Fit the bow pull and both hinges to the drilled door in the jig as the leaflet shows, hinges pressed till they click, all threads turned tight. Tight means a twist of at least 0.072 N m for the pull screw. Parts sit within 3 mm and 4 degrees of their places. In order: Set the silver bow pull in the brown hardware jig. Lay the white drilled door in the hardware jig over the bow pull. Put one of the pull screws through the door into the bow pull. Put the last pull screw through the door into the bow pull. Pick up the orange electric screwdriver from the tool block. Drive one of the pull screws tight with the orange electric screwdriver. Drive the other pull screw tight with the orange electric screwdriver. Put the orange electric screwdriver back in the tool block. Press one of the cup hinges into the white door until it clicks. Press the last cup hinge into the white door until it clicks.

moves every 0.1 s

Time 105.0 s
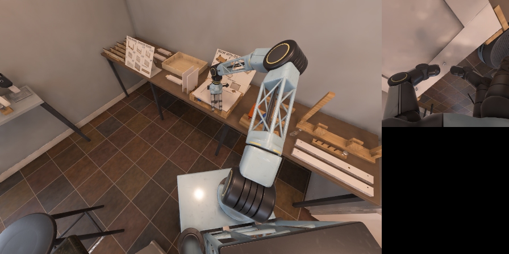C556 R550708461503600497507497400021t500476658i530625657m500521660r470624657e590575376 E492556

R501482500m500501500e500490495
R500488500e500493496
R500494500e500497499
hold
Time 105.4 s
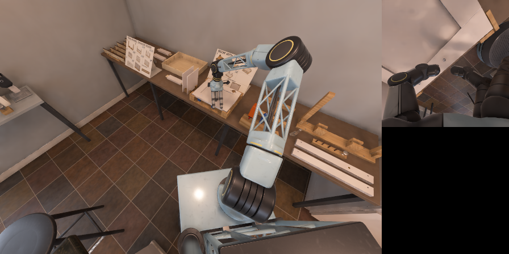C556 R550703461503600497507497400022t500476658i530625657m500521660r470624657e590572375 E492556

hold
hold
hold
Rt500492508i500495504m500508507r500496504
Rt500471519i500485511m500529518r500485511
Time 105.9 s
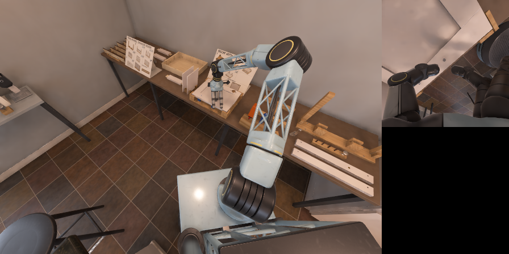C556 R550703461503600497507497400025t500475659i530624658m500523662r470624658e590572375 E492556

Rt500450520i500474517m500547519r500474517
Rt500445511i500472516m500553510r500471516
Rt500459502r500480511
Rt500477497m500518498r500490505
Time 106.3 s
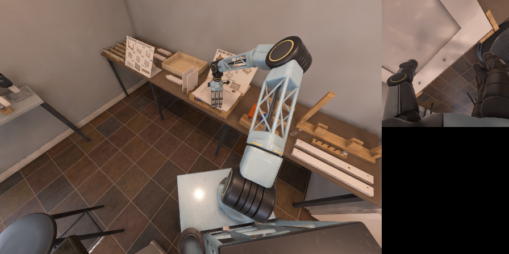C556 R550703461503600497507497400143t500416679i530593677m500582680r470593677e590572375 E492556

Rt500488497m500511498
Rt500494498
Rt500499498i500497500m500500499r500498500
R500497500501499500500t500504499i500494500m500493499r500494500
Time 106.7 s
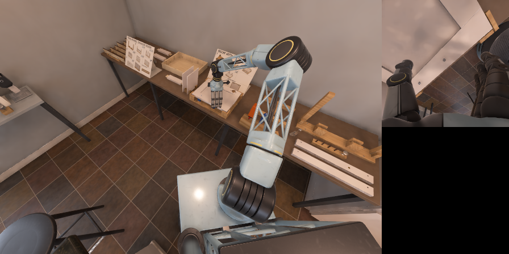C556 R550703461503600497508497400152t500410676i530589678m500587679r470589678e590572375 E492556

R501494499503497500500t500508499i500491500m500490499r500491500
R502488497506493499500t500509500i500490500m500490500r500490500
R504482496509490498500t500510500i500490500m500490500r500490500
R506479494511488497500t500509500i500490500m500490500r500490500
